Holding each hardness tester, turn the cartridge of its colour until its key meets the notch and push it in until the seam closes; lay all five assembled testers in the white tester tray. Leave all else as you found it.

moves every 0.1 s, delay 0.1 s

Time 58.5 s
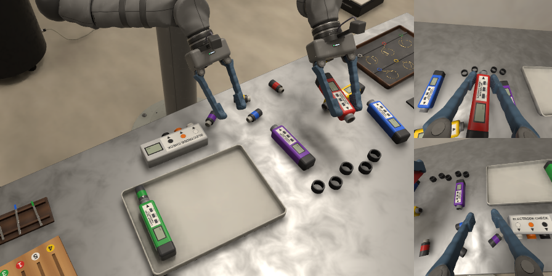C551 R516677416540569440417500444042e407636467 L576664399523562425404500471033e604626520

R546502560502497501500 L511489502502505501500
R545501559502497501500e543515514 L511489501502505501500
R544502558501497501500 L511489501501505500500
R542501555501497501500 L510489501501505501500
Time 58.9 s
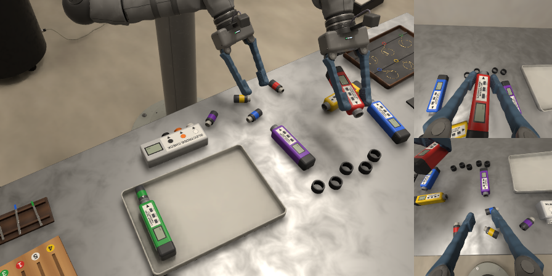C551 R532678437542571443419500441042e422642471 L580660400518563425403500477033e607621523

R536501547501497501500 L509490501501504501500
R528501536 L507492501501503500500
R516501521501499500500 L503496501501502500500
hold
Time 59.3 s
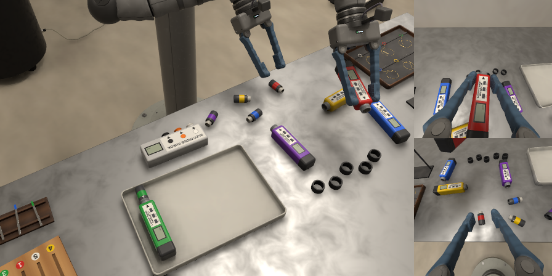C551 R543678451542572445421500439042e433644476 L583657400514564425402500481033e609619525

hold
R500500500
hold
R500502500500500500503
R501511498
R502520497
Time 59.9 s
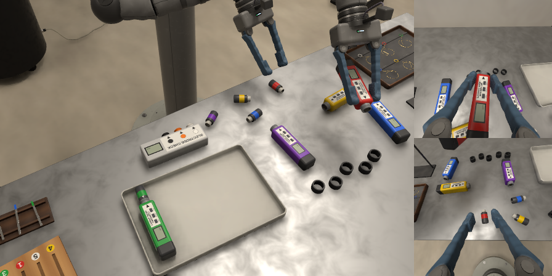C551 R543679451543572445421500439042e433644476 L583657400514564425402500482033e609618525

R504527496
R504529496500499500500
R503523496
R502516497
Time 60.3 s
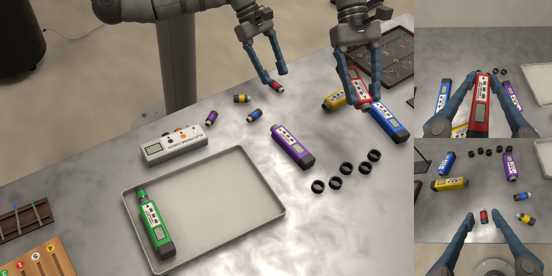C551 R544688450543572445421500439045e434646477 L583657400514564425402500482033e609618525

R501508499
hold
hold
hold
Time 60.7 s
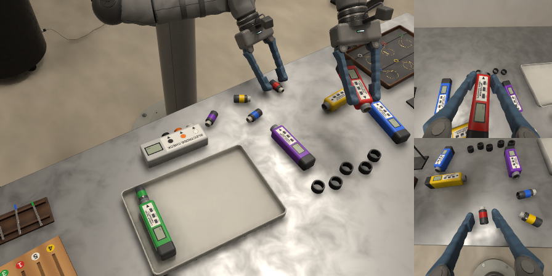C551 R545691449543572446421500438045e434646478 L583657400514564425402500482033e609618525

R500500500500500500460
R500500500500500500460
R500500500500500500460
R500500500500500500464
hold
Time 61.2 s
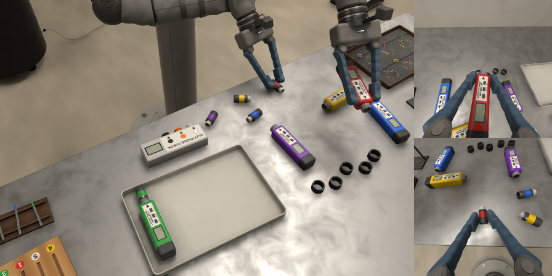C551 R545691449543572446421500438020e434646478 L583657400514564425402500482033e609618525

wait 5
R500487500
R499475499499500500500
R496464497498500499500 L497497501502496503500
R492461495496500497500 L492494502504492507500
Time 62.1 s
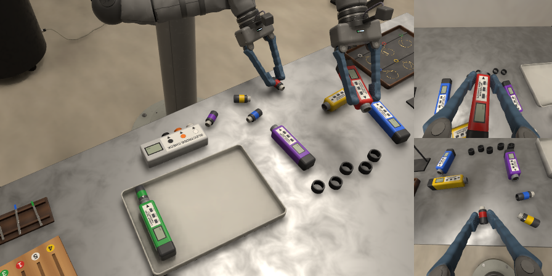C551 R545685449543572445421500438020e433644476 L583657400514565425402500481033e609618524

R486462491492500494500 L484488505508485513500
R481466487489499492500 L477483507512479519500
R477471484486499491500 L471480509515474523500
R475473483485499489500 L467478510517471526500
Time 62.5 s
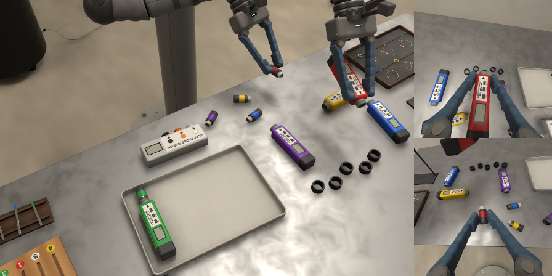C551 R539672446548563439422500438020e424643473 L577653402515574435409485462033e605617516

R474474482484499489500 L465476511518470527500
R474474482483499489500 L464475511518470527500
R475474483483498489500 L463476510518470527500
R476474483484498488500 L462476510518470527500
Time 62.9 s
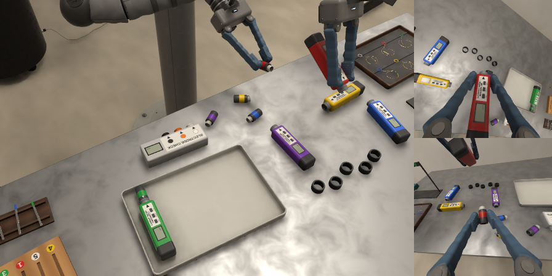C551 R530663439556542429422498437020e410643471 L565644406508589456436471429033e598610502

R477474483484498488500 L460475510518470527500
R478475483484499488500 L459475510518470527500
R479475484483499489500 L458475509518470527500
R479475483483499489500 L458475509517470528500
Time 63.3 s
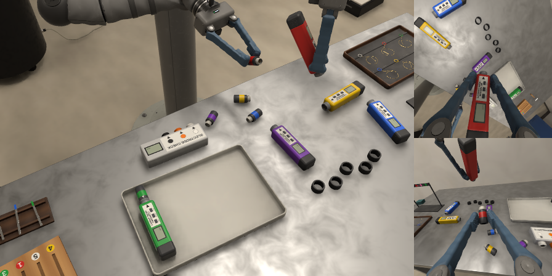C551 R522654433562520424423496436020e398642471 L551636409490597476477474406033e593601494

R479474483483498488500 L457475509517470528500
R480475483484498488500 L457475508517470528500
R480475484484498488500 L456475508517470527500
R481475484484499489500 L455475507517470527500
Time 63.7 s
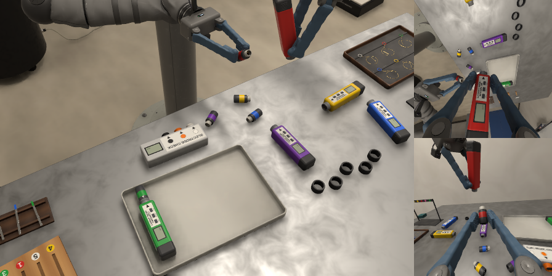C551 R515645427564495424423494436020e389641472 L536627412464592487520494402033e591596492

R482475485483499489500 L455474507516470527500
R484476486484499489500 L457476506516472527500
R488478488487499491500 L462482506513476523500
R492480490490499493500 L470489505510481518500
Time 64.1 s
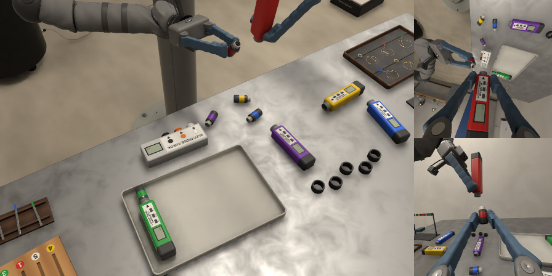C551 R508636422563472428423492436020e385641473 L520618414441580487550524417033e592597493

R496484493493499495500 L480497504506488511500
R499488496 L489502503503494506500
R500493497 L495503502
hold
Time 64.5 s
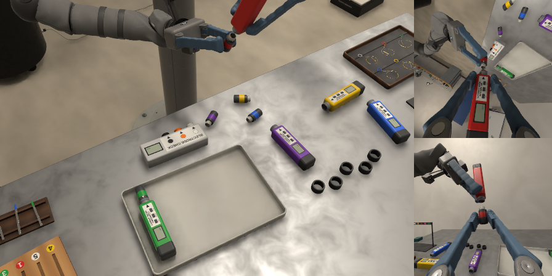C551 R507631420562463431424491436020e384641473 L513617416433573484557537427033e594599495

hold
hold
R501497499499501500500
R502494499498501500500
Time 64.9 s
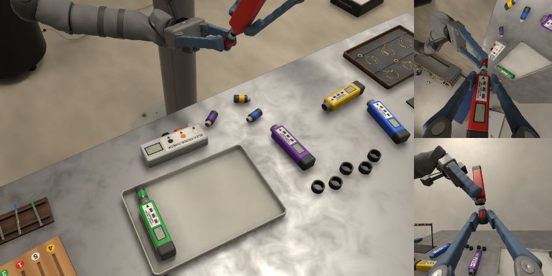C551 R507630419562463431423491436020e385640473 L513617416433572484558537427033e594600495

R502493498
R501495498
R501496499
R502495499
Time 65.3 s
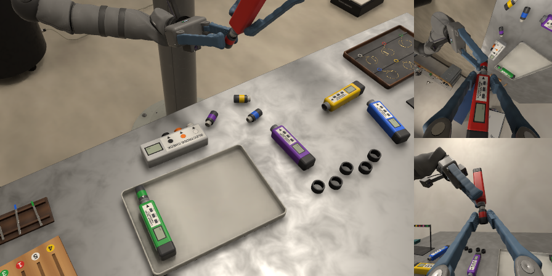C551 R508628419561462431423490437020e385640472 L513617416433572484558537427033e594600495

R503493499e502494496
R502492498
R502493498
hold
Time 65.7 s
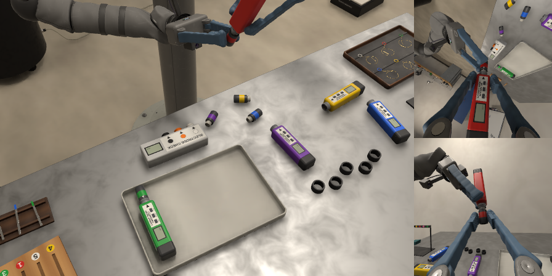C551 R508626418562462431423490437020e386638471 L513617416432572483557537427033e594600495

hold
hold
R501494498498504500500
R502492498497508501500
R502491498497510502500
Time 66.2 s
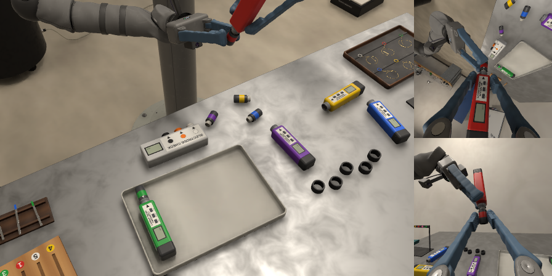C551 R509626418559462429421488440020e387639471 L513616416432572483558537427033e594599495

R502492498496510502500
R502494498496510502500
R501494498496510502500
R501495499497507501500
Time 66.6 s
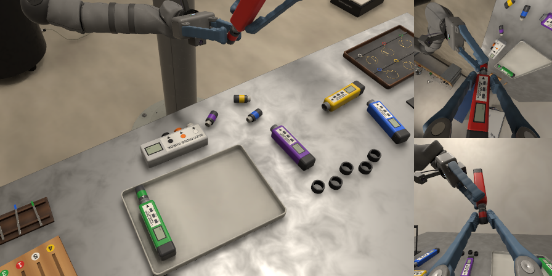C551 R509625418552462423415484450020e392643472 L513616416432572483557537427033e594599495

hold
R501495498
hold
hold
R503490497499499499500
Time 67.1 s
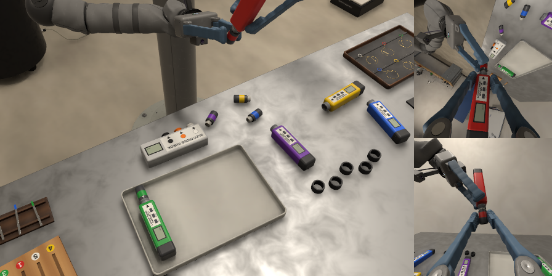C551 R509625418550462423414483452020e393644473 L513616416432571483557537426033e594600495

R504485496499497498500
R505482495499497498500
R506480495
hold
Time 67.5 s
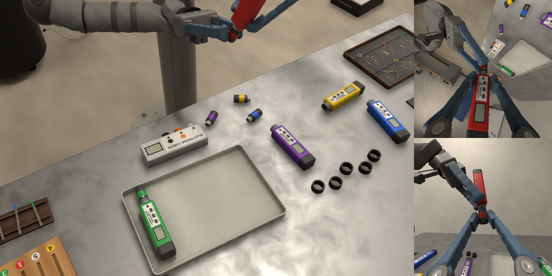C551 R510623417552462424415484450020e392642472 L514615415432571482558537427033e594599496

R503487497
R500497500
R496507502e498502502
R495511503
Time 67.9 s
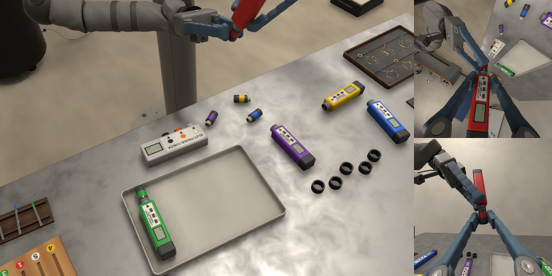C551 R510623417552462424415484450020e392642472 L513615416432571482558537427033e594599496

R496511503
R498508502500500500500
hold
hold
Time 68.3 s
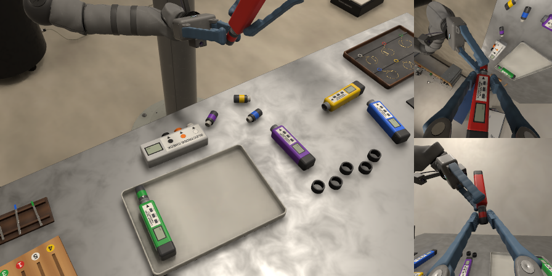C551 R508626418552460424415485450020e392643473 L512618416432572484557537427033e594600495

hold
R499502501500500501524
hold
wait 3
R500502500
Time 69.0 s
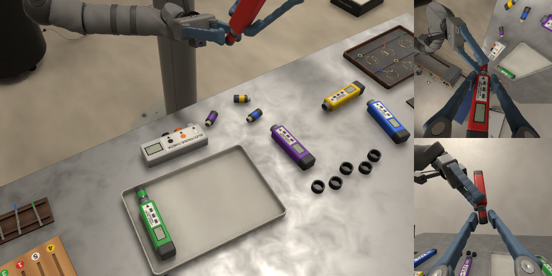C551 R508626418552460424415484450044e391643473 L513618416433572484557537427033e594600495

R499501501
R494502509501500500500 L500501499500501500500
R487502518502500500500 L500502498499502498500
R481503521504500501500 L501508494497506493500
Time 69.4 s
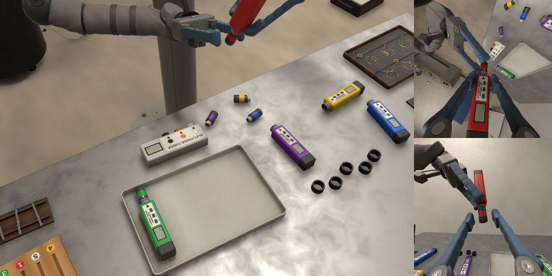C551 R507627420552461424415484450044e389644474 L513618416433572484557537427033e594600495

R478503519507500503500 L502514489495511488500
R477503511510501505500 L503523483492517481500
R478502504513501506500 L504529478490521476500
R478502499515501507500 L504532475488523472500
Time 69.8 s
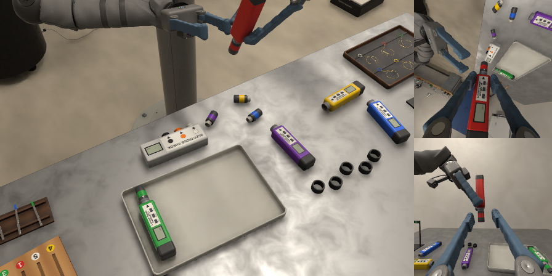C551 R499628426553471420415486449044e380643476 L514624412443581488550523416033e586598488

R478502497516501507500e477482497 L505533474488524470500
R478502497516501507500e478480496 L505533473487525470500
R478502497517501507500e479480497 L506533473487526470500
R478502497517501508500 L506533472487526470500
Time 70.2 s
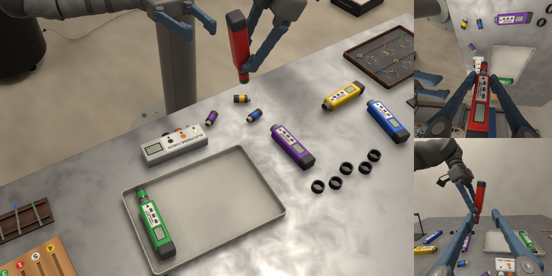C551 R492629425554491416416488447044e372637476 L515635402470595489525496403033e573597479

R479503497517501508500 L505532472487525470500
R478503497516501508500 L505533472487525470500
R478503498517501507500 L505532471486525470500
R478502498517501507500 L505532471486526470500
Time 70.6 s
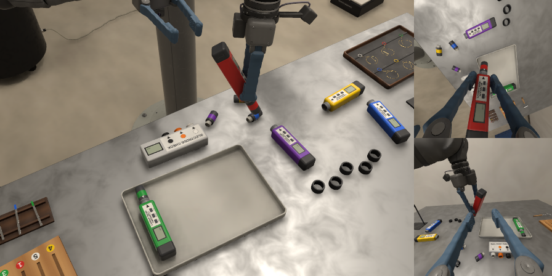C551 R485629424553511416416491446044e367631475 L517646394497598481494480402033e564599475

R478502498517501508500 L504531471487526471500
R478503498517501508500 L504531471487526471500
R478503498517501508500 L504531471487526471500
R477503499517501508500 L504531471486526471500
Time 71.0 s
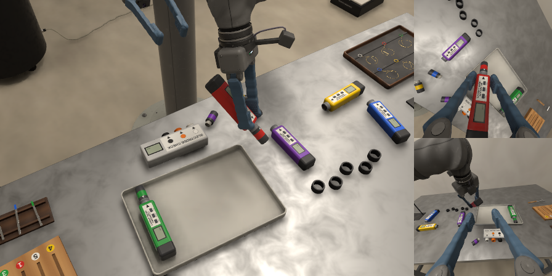C551 R476630423549535420416495446044e360619473 L519658382525588460452476416033e555607472

R477502499517501507500 L502530471486527471500e493517502
R478502499516501507500 L502530472487526471500
R479502499516501507500 L501528473488525473500
R482502498513501506500 L500524477490521477500
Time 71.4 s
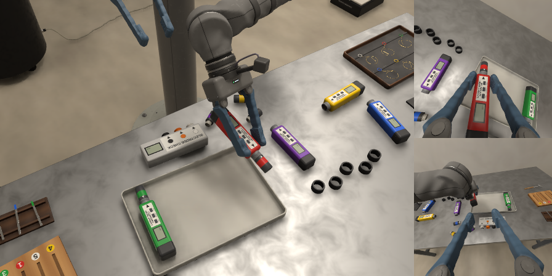C551 R468631423545554428416498446044e356609473 L520669372538569438422488439033e552613473

R487501499510500505500 L500518483492517483500
R492501500506500503500 L500510490495511490500
hold
hold
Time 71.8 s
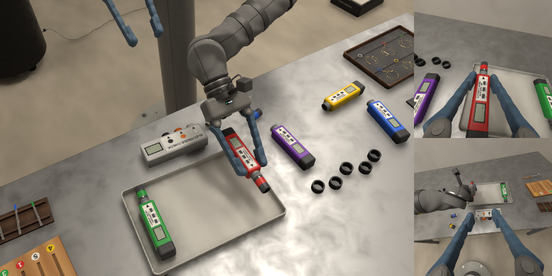C551 R463631422541563435416500446044e355605473 L520675366538556426411499454033e551616473

hold
hold
L501512497
L502524494
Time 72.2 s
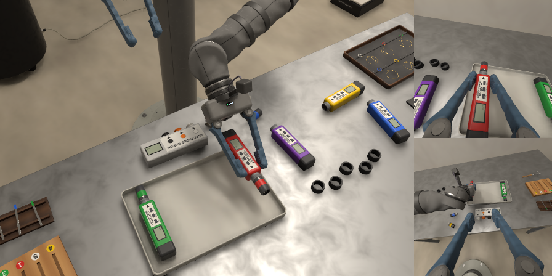C551 R463631423541564435416500447044e355605473 L520676366537556425410500456033e551616473

L503532493
L502530493500500500500
L502524495
L501516496
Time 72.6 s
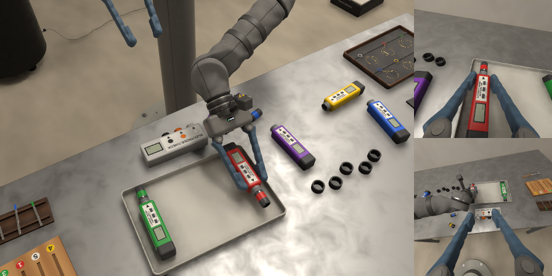C551 R463632422541564435415500447044e355605473 L521687363537556426410500455033e545621474

hold
hold
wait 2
L500500500500500500510
L500500500500500500508
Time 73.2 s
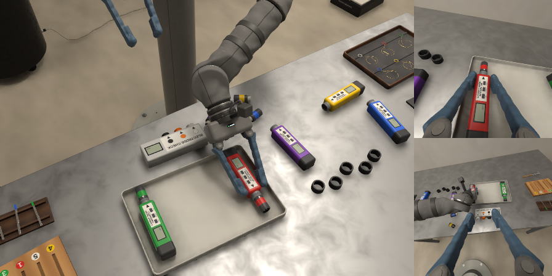C551 R463631422541564435416500446044e355605473 L522688363537556426410500456033e544622474

hold
hold
hold
hold
hold
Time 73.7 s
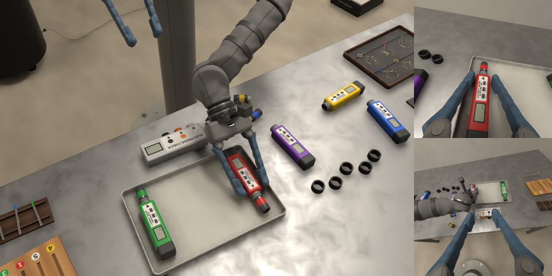C551 R463632422541564435416500447044e355605473 L522688363537556426410500456042e544622474

hold
L499488503
L497476507
L494467513500503500500e526483500
L492469520500506500500e534482503
L488477532500513500500
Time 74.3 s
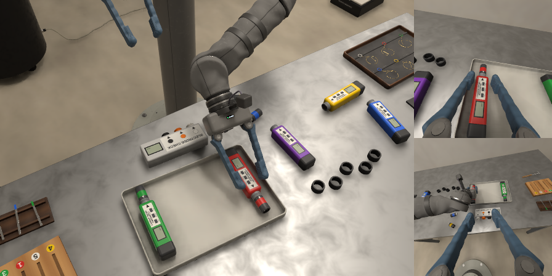C551 R463632422541564435416500446044e355605473 L520680366535556425410500457042e552617474

L484487545500519500500
L481496557500525500500
L477502565501530500500
L476504570501532500500
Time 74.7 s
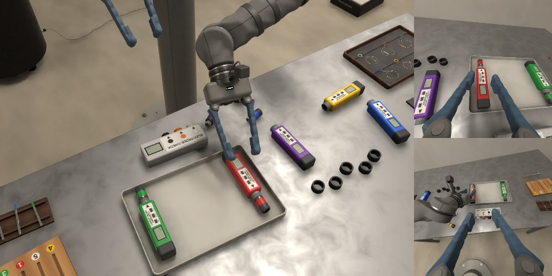C551 R463632422541564435416500446044e354605473 L514675382516555418402500480042e572615482

L475505572501533500500e553489534
L475505571501533500500e547488533
L476505568500532500500e540489532
L479504558500527501500
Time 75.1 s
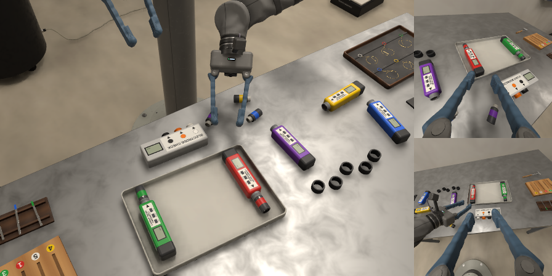C551 R463631422541564435416500446044e354605473 L506677407484556418402501519042e589611493

L484504545501521501500
L490502527501513500500
hold
L498501504
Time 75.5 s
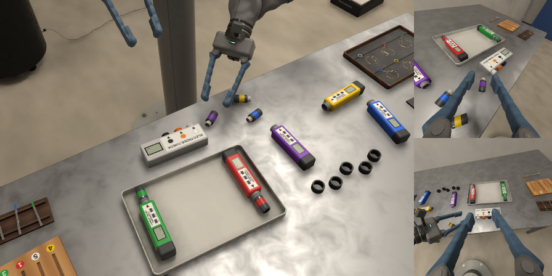C551 R463631423541564435416500446044e355605473 L501678421466556424409500541042e595609499

hold
hold
L499511498500500500503
L498521496
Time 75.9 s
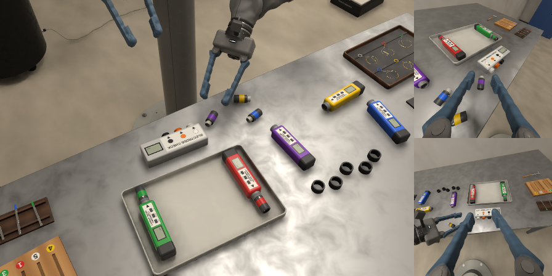C551 R463632423541564435416500446044e355605473 L500678422465556425409500542042e595609499

L497529495
L497529494
L498524495
L498516497
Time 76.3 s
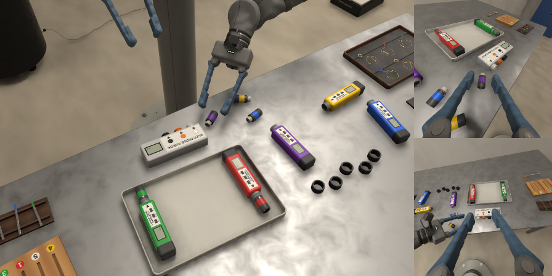C551 R463632422541564435415500447044e355605473 L499687420465556425409500542045e592616498

hold
L500503500
hold
hold
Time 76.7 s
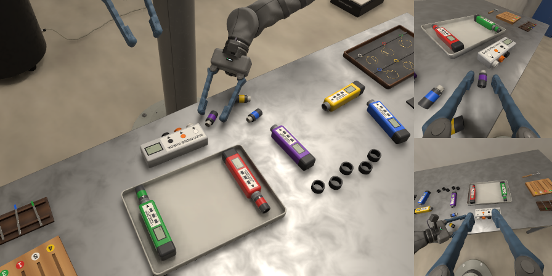C551 R463631422541564435416500446044e355605473 L499690419465556425409500542045e591618497

L500500500500500500460
L500500500500500500460
L500500500500500500460
L500500500500500500461
hold
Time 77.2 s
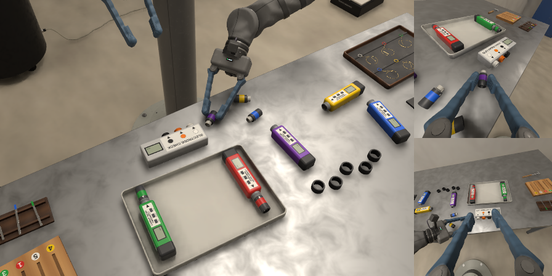C551 R463632422541564435416500447044e355605473 L499690419465556425409500542020e591618497

hold
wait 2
R500500500501500500515 L500487500
R502501500 L501473499500499501500
R509505498500500500500 L507460498502497505500
